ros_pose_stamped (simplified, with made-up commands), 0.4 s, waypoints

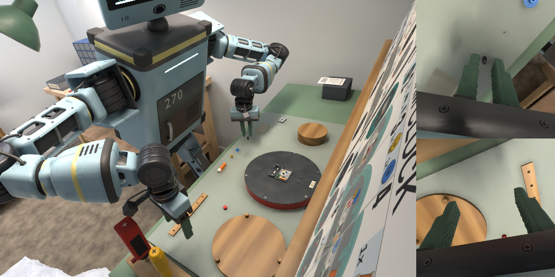R 356 -371 129, -1 0 -100, -99 15 1, 70. L 260 156 47, 1 -1 -100, -93 -36 0, 17. Base. Camera 722 -583 651, -56 60 -57, 80 58 -18
right_pose: {position: {x: 0.3556, y: -0.3715, z: 0.1290}, orientation: {x: 0.650, y: -0.760, z: -0.001, w: 0.004}}
right_gripper: {position: 0.0699}
left_pose: {position: {x: 0.2604, y: 0.1561, z: 0.0467}, orientation: {x: 0.825, y: -0.565, z: 0.004, w: 0.001}}
left_gripper: {position: 0.0169}
base: {forward: 0.0000, left: 0.0000, turn_left: 0.000}

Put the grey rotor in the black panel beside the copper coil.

right_pose: {position: {x: 0.3557, y: -0.3715, z: 0.1288}, orientation: {x: 0.650, y: -0.760, z: -0.001, w: 0.004}}
left_pose: {position: {x: 0.2601, y: 0.1571, z: 0.0306}, orientation: {x: 0.825, y: -0.565, z: 0.004, w: 0.001}}
